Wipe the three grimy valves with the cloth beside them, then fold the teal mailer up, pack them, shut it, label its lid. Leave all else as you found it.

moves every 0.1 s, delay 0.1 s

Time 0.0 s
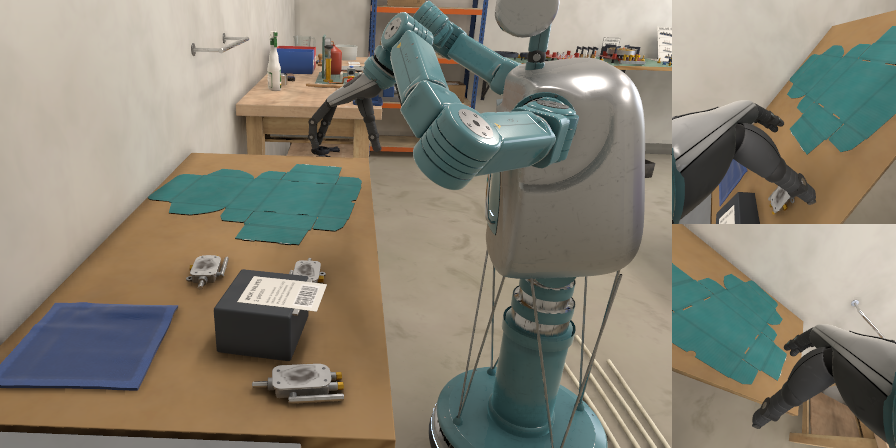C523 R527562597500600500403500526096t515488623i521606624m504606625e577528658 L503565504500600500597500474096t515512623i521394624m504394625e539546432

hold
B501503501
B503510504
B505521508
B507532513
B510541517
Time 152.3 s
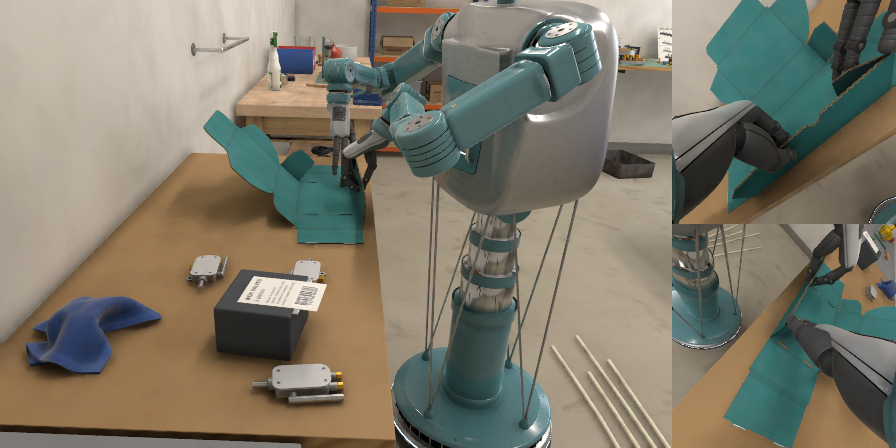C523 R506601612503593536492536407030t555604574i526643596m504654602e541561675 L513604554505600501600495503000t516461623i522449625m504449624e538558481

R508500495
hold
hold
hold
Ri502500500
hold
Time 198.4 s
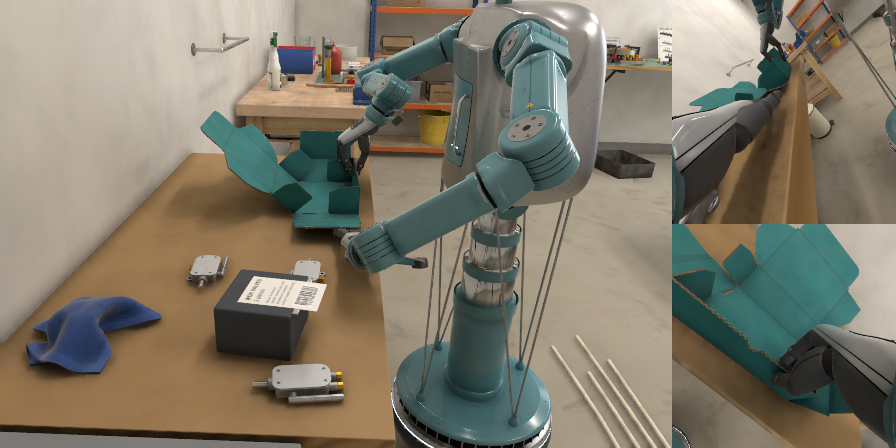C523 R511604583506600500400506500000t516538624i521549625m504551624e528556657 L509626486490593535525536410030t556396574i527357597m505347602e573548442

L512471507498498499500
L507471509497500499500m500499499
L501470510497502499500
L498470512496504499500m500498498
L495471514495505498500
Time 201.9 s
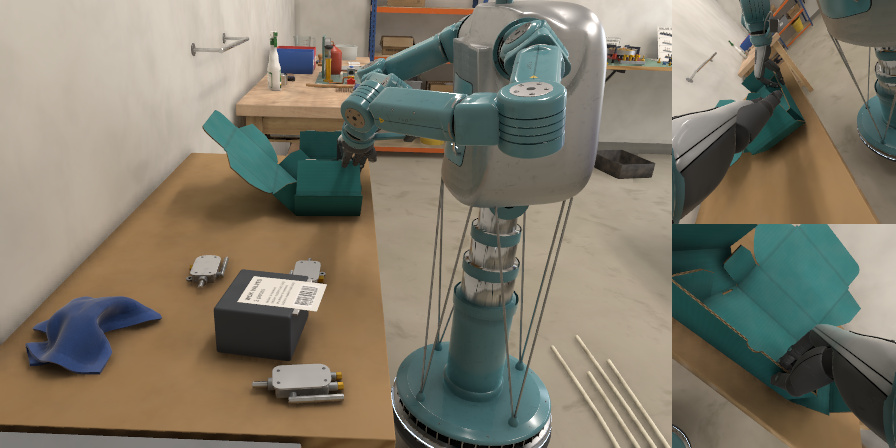C523 R511604583506600500400506500000t516538624i521549625m504551624e528556657 L511591506499600506517506402029t556396574i527357597m504348604e573533438

L512500455503493501500
L500493475501489500500
L486486498498485498500
L479483511496482497500
L477482512495481497500
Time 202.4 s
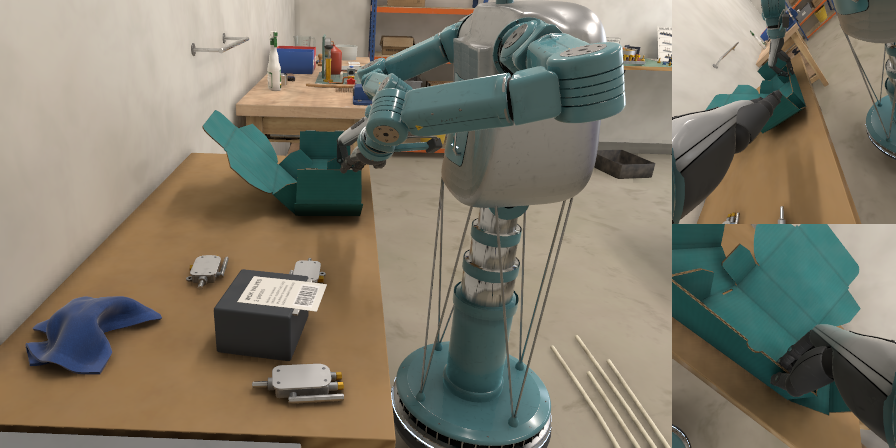C523 R511604583506600500400506500000t516538624i521549625m504551624e528556657 L510586493498600506539507408030t556396574i527357597m504347602e580525436

L477482511495482498500
L479483511496483499500
L487489507498488499500
L495495503
hold
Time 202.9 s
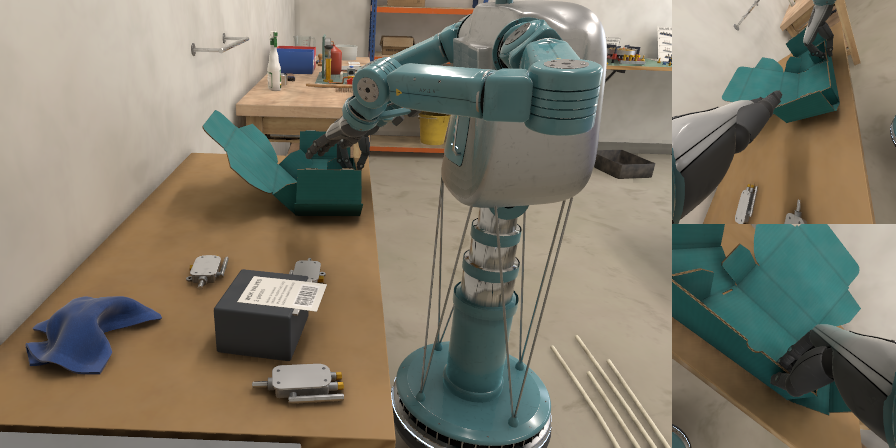C523 R511604583506600500400506500000t516538624i521549625m504551624e528556657 L502579497499600500560501420030t556396574i527357597m504347602e574529437

hold
hold
hold
L500502500
hold
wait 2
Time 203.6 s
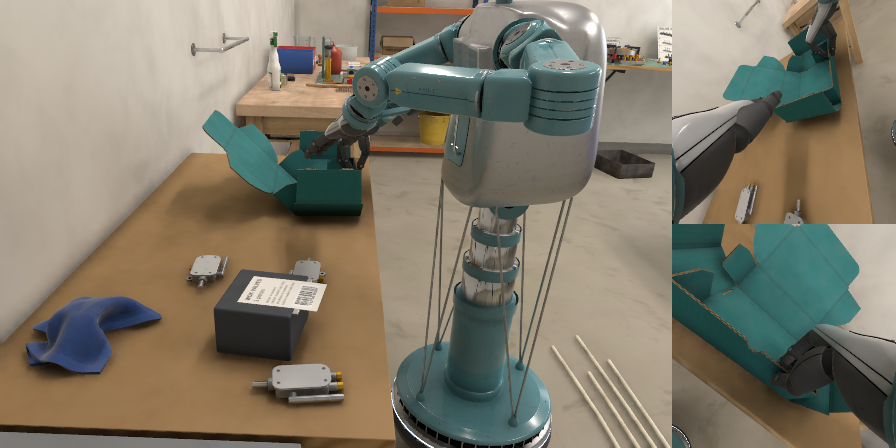C523 R511604583506600500400506500000t516538624i521549625m504551624e528556657 L502580497499600501560501420030t556396574i527357597m504347602e574529437

Lt503502501i499501502
Lt519519512i498509510m500506506
Lt521547530i496518517m500520516
Lt500576545i496527521m500536521
Lt457591541i496527518m500535516
Lt445574523i498521511m500525508
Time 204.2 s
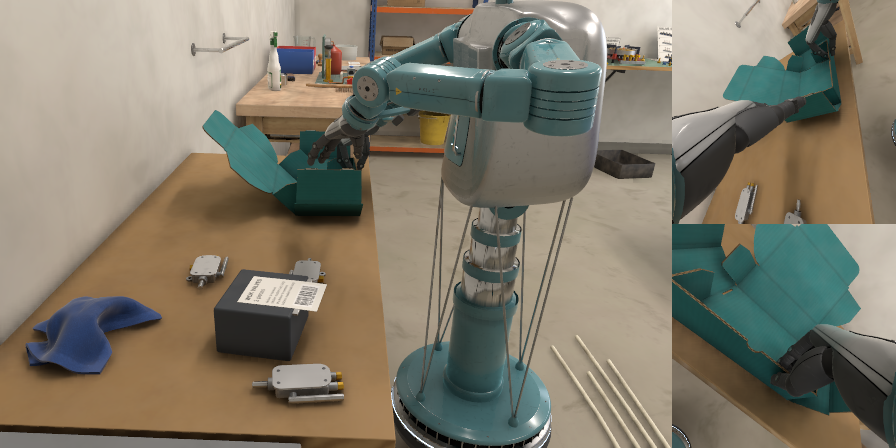C523 R511604583506600500400506500000t516538624i521549625m504551624e528556657 L502580497499600501560501420070t564466618i522382619m504380623e574529437

Lm500514503
Lt480522497m500507501
Lt488509498
hold
hold
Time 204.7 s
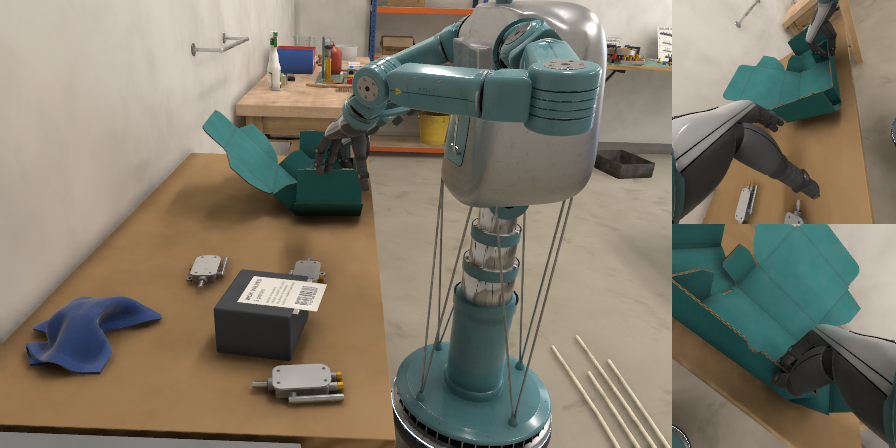C523 R511604583506600500400506500000t516538624i521549625m504551624e528556657 L502580497499600501560501420096t517511623i521394624m504394625e574529437

R503503501500499500500t501514495i499487494m500498499
R506502501500498500500t500501500i500499500m500499500
R509501500500497499500t500499500i499501500m500501500
R508500499500497499500t499500499i496502500m500502500
R505500500500498500500t500499499i498502499m500503500
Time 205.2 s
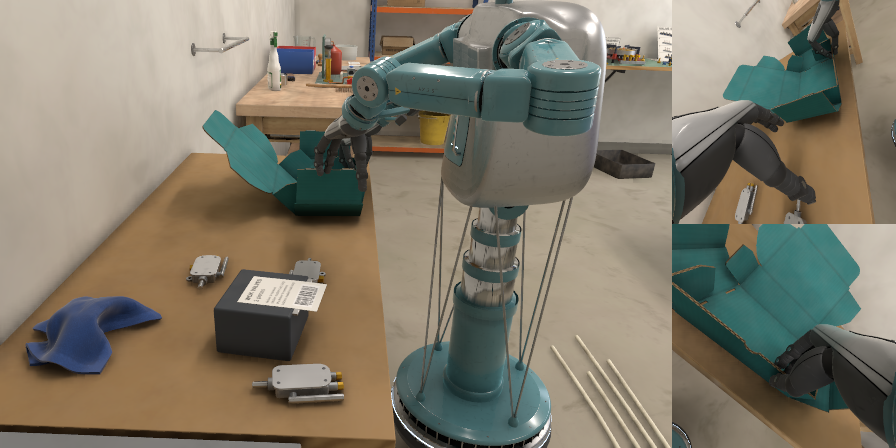C523 R514604583506600500400506497002t515535624i522551625m504552624e528557657 L502580497500600501560501420096t515512623i521394624m504394625e574529437

Rt500499499i500502499m500503500
Rt500492500i500515501m500510501
Rt500486501i500519500m500515501 L499500501500501500500t500495502i500505502m500503500
Rt500483501i499521500m500518501 L493497508500505499500m500505500
R500498500t500500501i499502500m500503500 L487494517500510499500t500493501i500507501m500507500e475516507
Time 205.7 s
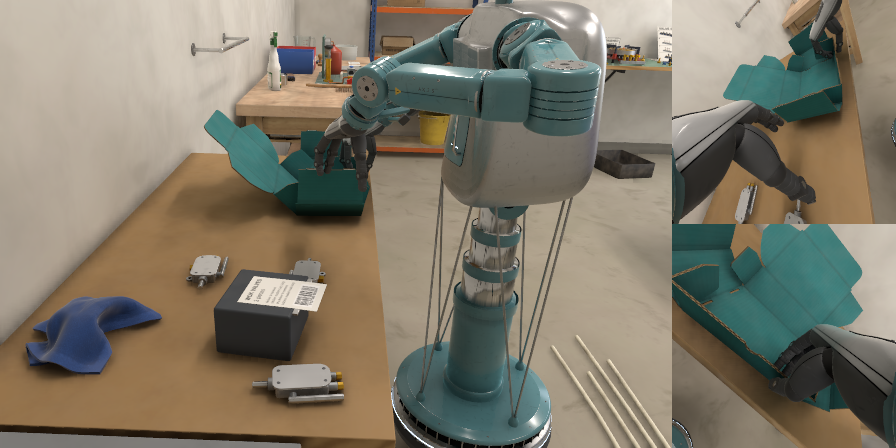C523 R514604583506600500400506496025t515525624i521566625m504564625e529557658 L502580498500600500559501419096t515511623i521396625m504395625e572531438

R500486500500500498500t500499500i500501500m500503500 L483493521500512499500t500494500e467517511
R500473500500500495500t500499500i500501500m500503500e492484498 L483492522500512499500t500493500i500505500m500507500
R500466500501499494500t500491500i500509500m500511500e490480498 L484492521500512498500i500504500
R499466503500499494500t500498500i500502500m500502500e491477503 L484492521500512499500t500493500i500507500m500507500
R495470519494500495500t500495500i500504500m500504500e503479529 L483493521500512499500t500489500i500511500m500510500
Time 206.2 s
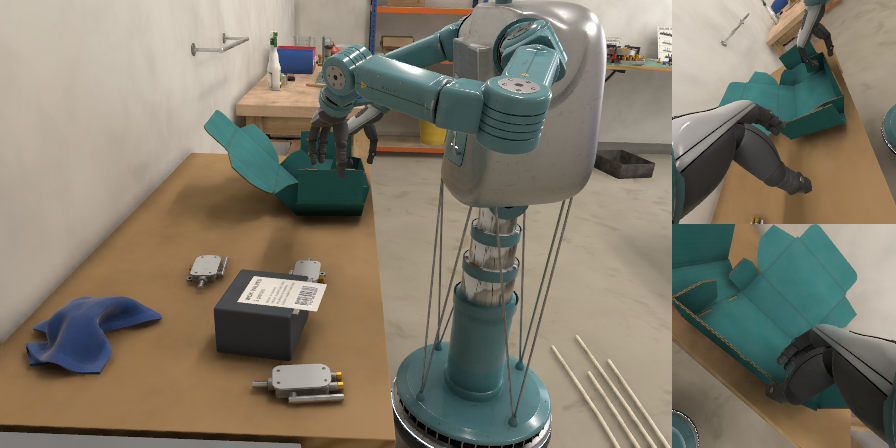C523 R515591584513599500401513495042t515518625i521575625m504575625e525549658 L493575510503600500538499408080t515500624i521406626m504405625e555539446

R490474536488501496500t500498500e521482557 L483492522501512499500t500493500i500511500m500512500
R487476546485501496500t500492500i500508500m500508500e536484569 L484492523501512499500t500490500i500511500m500512500
R486477547485501496500t500498500i500502500m500502500e544483566 L484492522500512499500t500496500i500501500m500501500
R487477546485501497500t500494500i500506500m500506500e550481559 L484493521500511499500t501485499i500506499m500502499
R488478546485501496500t500498500i500502500m500502500 L483494521500511499500t500498500i500504500m500504500
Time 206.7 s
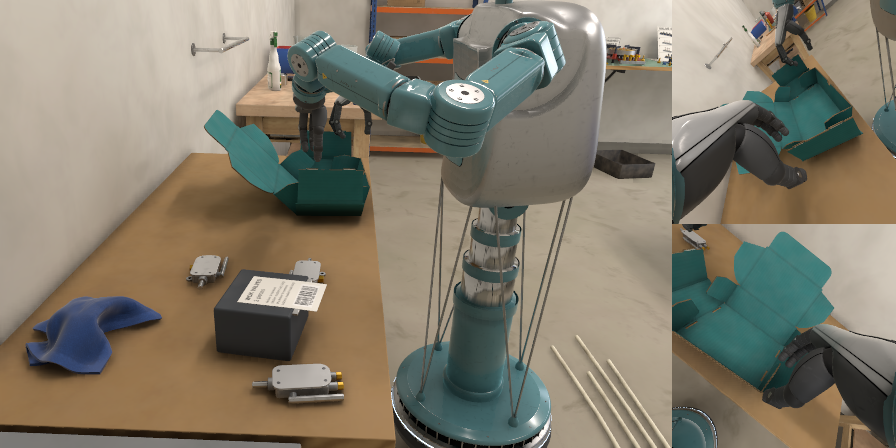C523 R510579602519596478402518493051t515513625i521579625m504579625e544540688 L485572520505600500519500402057t515489624i521417626m504417625e539541457

R488478547485501496500t500492500i500508500m500508500 L484497520500511499500t500495500i500510500m500511500
R488480546485501496500t500498500i500502500m500502500 L485504519500510499500t500493500i500511500m500511500
R489490538487501497500t500493500i500507500m500507500 L485514517500506499500t500491500i500505500m500507500
R491503528489501497500t500490500i500510500m500510500 L486522516t500497500i500505500m500505500
R495523512493501498500t500484499i500515500m500515500 L487527513t500497500
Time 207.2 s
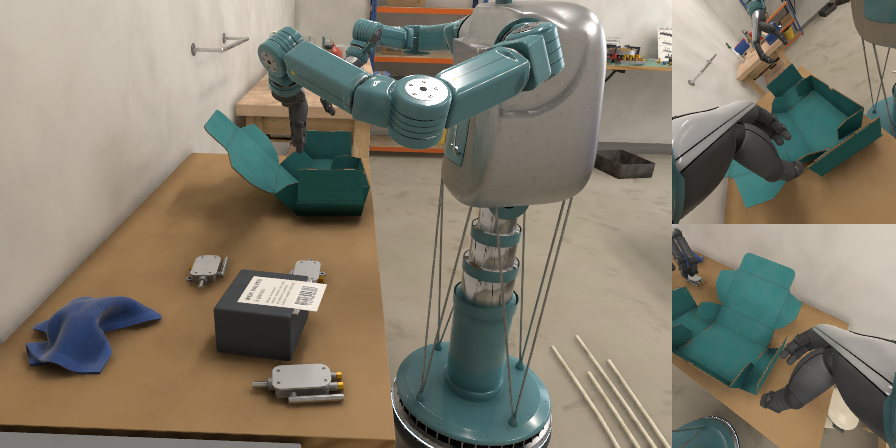C523 R505571623523586455403521490065t515506625i521587625m504587625e567532703 L478574531507600500504499400034t516477624i521429625m504428625e529543470

R498537497t500484498i500513500m500517500 L489527511t500496499i500505499
R501539490i500509499 L491524509t501485497i500510498m500504499
R501531491i500507499m500507500 L493519507t500499500i500501500m499500500
R501518495 L496511504t500493498i500504499m500504499
Lt499506502i500494501m500499501
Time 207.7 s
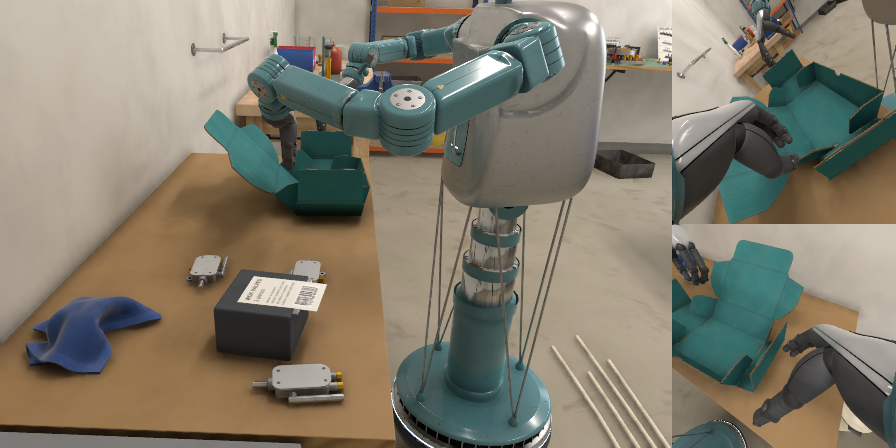C523 R504586622524584451403522489096t515489623i521604624m504606626e567537702 L473586536507600500504499400022t516470623i521436625m504432625e527547475

R500501500
hold
L500500500
Lt500501500
hold
L500499500
hold
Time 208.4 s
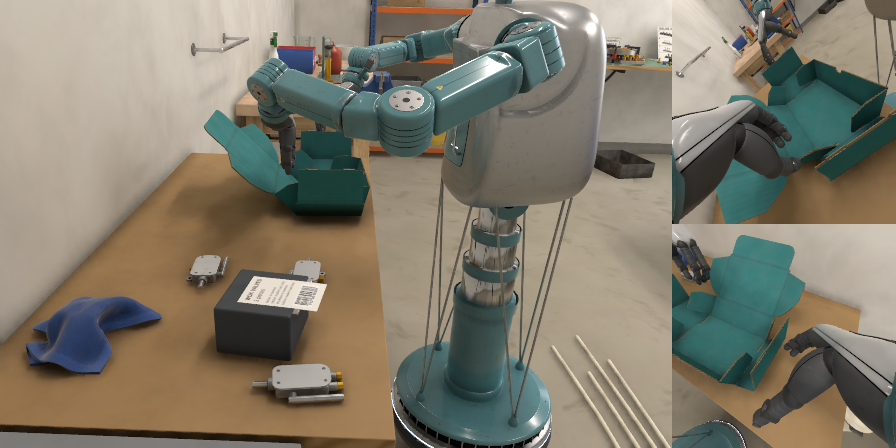C523 R504587622524584451403521490096t515489623i521606624m504606626e567537702 L473586536507600500504499400029t515475625i521431625m504431626e527547475

hold
hold
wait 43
L501509500i500501500
L502519500t500499500i500502500m500501500
L503524501
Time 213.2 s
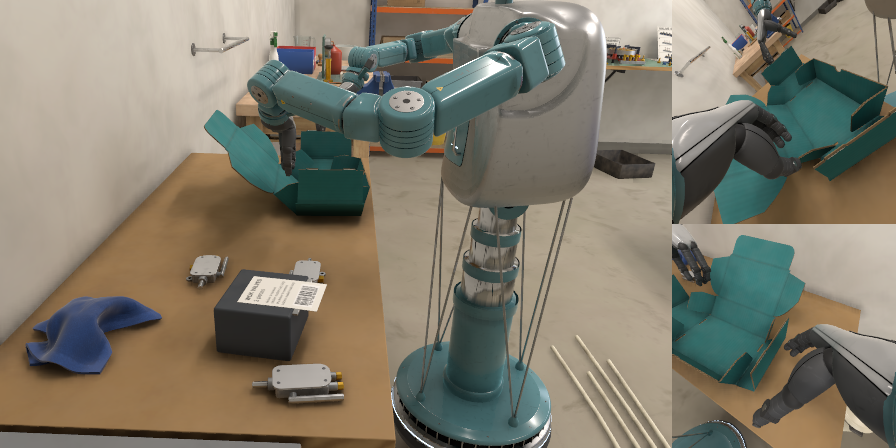C523 R504587622524584451403521490096t515489623i521606624m504606626e567537702 L473591536507600500504499400028t515475625i521432625m504432626e528549476

L502523501501500500500m500502500
L503524500t500499500
L502522500
L502514500
hold
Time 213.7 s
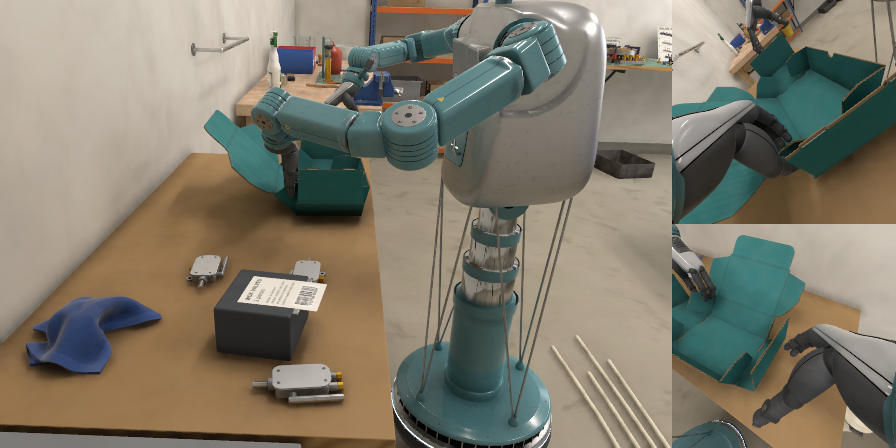C523 R504587622524584451403521490096t515489623i521606624m504606626e567537702 L475601536507600500504500400026t515473625i521433625m504433626e530554476

L500500500
Lt500497500i500502500m500503500
Lt500495500i500505500m500505500
Lt500495500m500506500
Lt500495500i500505500m500506500
Lt500495500i500505500m500506500
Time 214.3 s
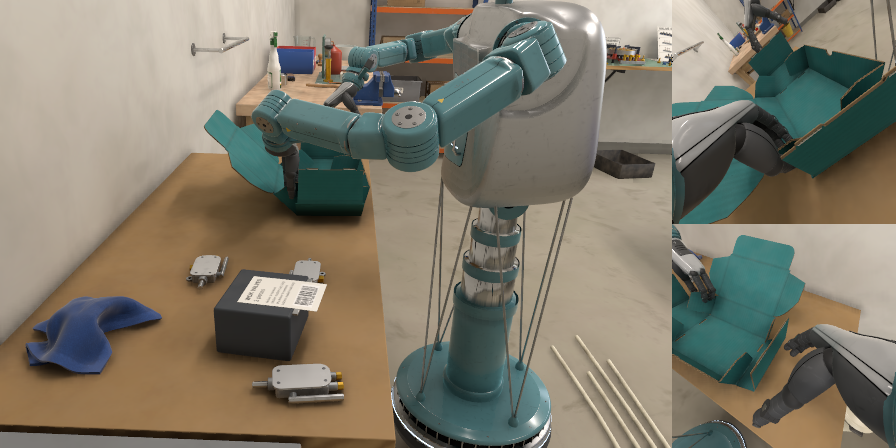C523 R504587622524584451403521490096t515489623i521606624m504606626e567537702 L475601536507600500504500400016t515469625i521437625m504438626e530554476

Lt500495500i500505500m500506500
Lt500495500i500505500m500506500
Lt500495500i500505500m500506500
Lt500500499i500505500m500501499
Li500506500
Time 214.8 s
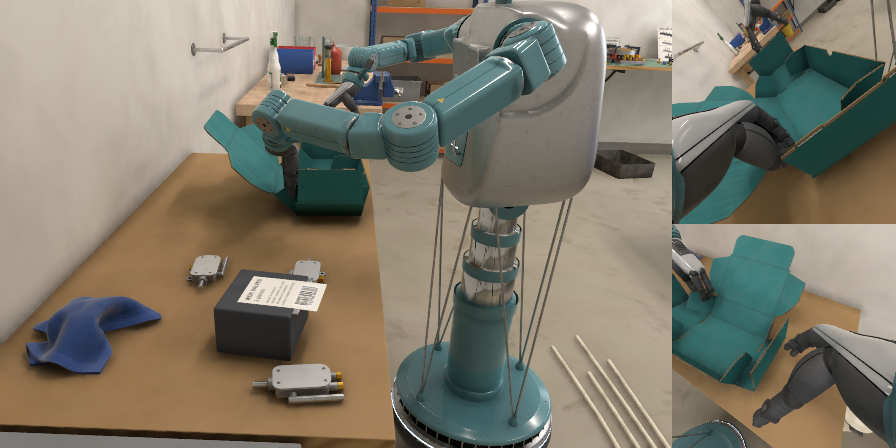C523 R504587622524584451403521490096t515489623i521606624m504606626e567537702 L475601536507600500504500400005t515464625i521445626m504445627e530554476

Lt500492498i500503499m500505498
Lt502480494i499509496m500509497
Lt503470488i498515492m500512495
Lt504470486i498517491m501513494
R500500498 L501500500500500501500i500519490m501513493
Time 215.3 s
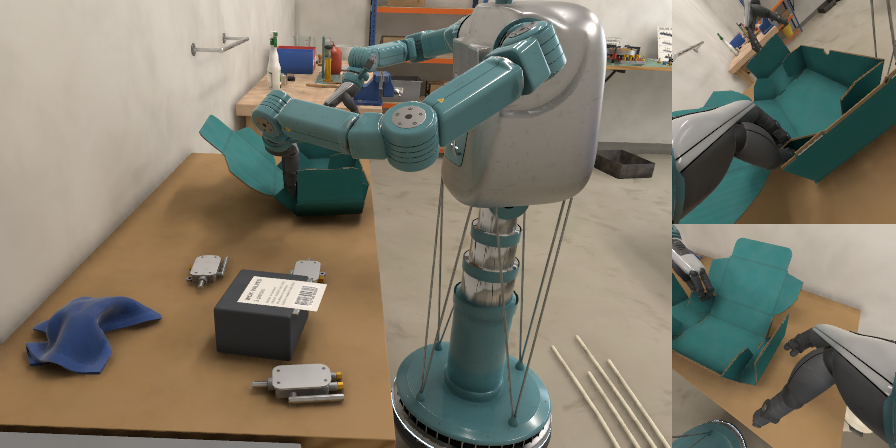C523 R504587622524584451403521490096t515489623i521606624m504606626e567537702 L475601536507600501504500400000t514460624i518448625m503446626e530554476

R502499492 L505500503500500506500e506499490
R504498484501499500500 L509501505499500511500
R503496480504499499500 L512501507499500513500t503472486m502511494
R501495479507499498500 L513501507499500513500
R500493479508499499500 L514502505499500514500
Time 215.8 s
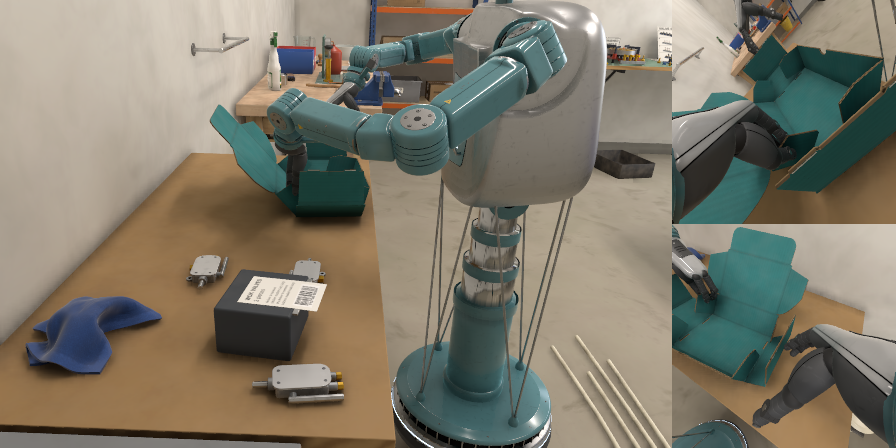C523 R505586614526586455403523490096t515489623i521606624m504606626e560540698 L478600538489599499504500400000t516459624i520447625m503448625e535555469

R501493479509500500500e472503484 L514504503499500514500
R503496479509501502500t500499500 L515505502499500515500
R503499479510501505500 L515506502499501515500
R503502479511502507500 L514508501499501515500t502473487i499521489m502510495
R504503480510502508500 L513510501499500514500
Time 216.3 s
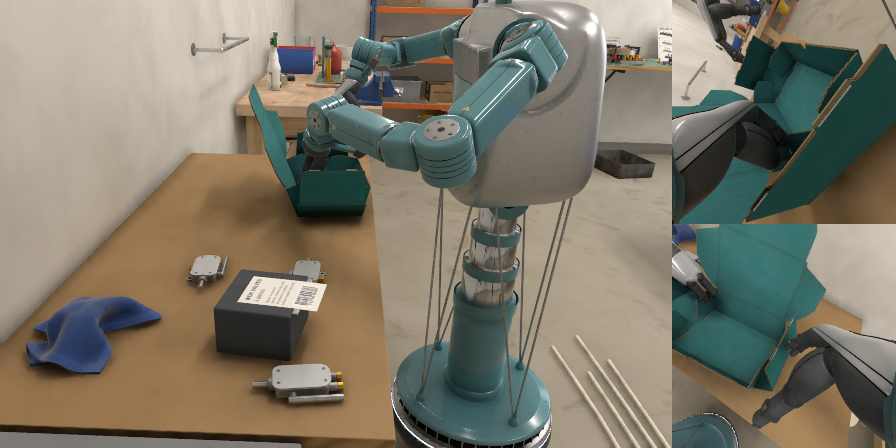C523 R506585604520594471402520495096t515487623i521606624m504606626e546543689 L484602539462593498504500400000t516459624i520447625m503449625e545557460

R503502487506502506500 L513511501499500514500
L512512501499500513500
Ri500499500 L508509500499500508500
L504507500
Ri501499500
